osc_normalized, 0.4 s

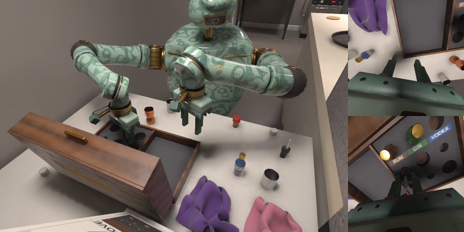R 530 -238 82, 0 -1 -100, -52 -85 1, 25. L 513 -16 153, 0 0 -100, -59 -81 0, 46. Base. Camera 972 41 584, -74 -18 -64, -20 98 -5

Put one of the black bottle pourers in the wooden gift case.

[0.010, 0.005, -0.012, 0.014, -0.001, 0.000, 0.60, 0.000, 0.000, 0.000, 0.000, 0.000, 0.000, 0.16, 0.000, 0.000, 0.000]
